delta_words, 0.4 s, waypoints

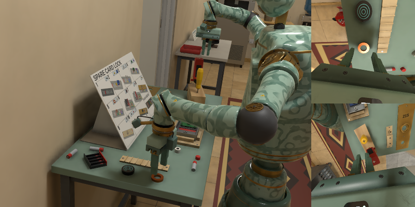R 271 343 1556, 0 100 0, -97 0 26, 13. L 55 563 871, -1 100 0, 49 0 87, 52. Base. Camera 613, 3 37 93, 100 -8 0

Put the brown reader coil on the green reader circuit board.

R right 0 L left 2 down 35 away 2 B500500500
